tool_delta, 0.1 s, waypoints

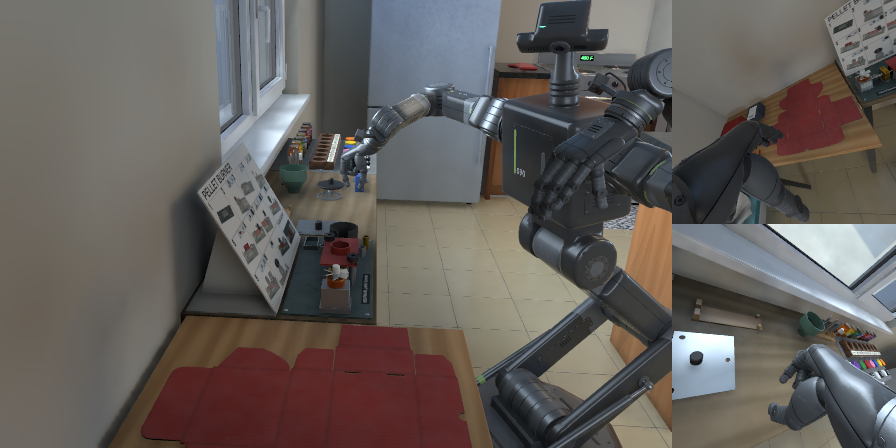R 61 523 1683, 0 100 -2, -75 1 66, 20, tips 15 19 124, 15 66 126, 6 43 74, -10 40 66, -21 39 59. L 365 296 866, 0 100 0, 96 0 28, 96, tips 15 12 123, 21 -106 124, 4 -106 125, -13 -107 122, -28 -104 102. Base. Camera 630, 1 36 93, 100 -2 0

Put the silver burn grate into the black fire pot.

R433545499499499505490t500510500i500499500m500500500r500500500l500500500 L500500500500500500500 B500500500
